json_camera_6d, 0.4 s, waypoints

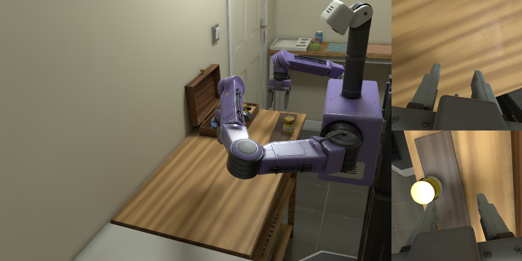R 380 -114 1764, -4 97 23, -92 -13 37, 60. L 116 26 1426, -3 82 57, 84 -29 46, 49. Base. Camera 1642, -7 -89 -45
{"right": {"position": [0.380, -0.114, 1.764], "rotation": [-0.388, 0.197, -0.900, -0.921, -0.127, 0.369], "gripper": 0.060}, "left": {"position": [0.116, 0.026, 1.426], "rotation": [-0.545, -0.489, 0.681, 0.838, -0.293, 0.460], "gripper": 0.049}, "base": [0.000, 0.000, 0.000]}

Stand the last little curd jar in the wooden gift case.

{"right": {"position": [0.425, -0.086, 1.727], "rotation": [-0.387, 0.123, -0.914, -0.920, -0.120, 0.374], "gripper": 0.060}, "left": {"position": [0.116, 0.026, 1.426], "rotation": [-0.544, -0.489, 0.681, 0.838, -0.292, 0.460], "gripper": 0.049}, "base": [0.000, 0.000, 0.000]}
